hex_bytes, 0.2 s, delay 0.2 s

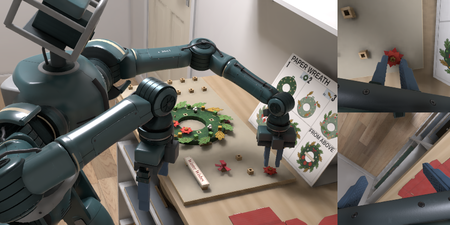R -10 628 790, 0 100 0, 30 0 96, 110. L 351 881 1243, 1 100 0, 100 -1 -6, 24. Base. Camera 1778, 2 50 87, 100 -3 0

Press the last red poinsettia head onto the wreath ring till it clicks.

8008008008008008000007E97FA841800800800C85800800800
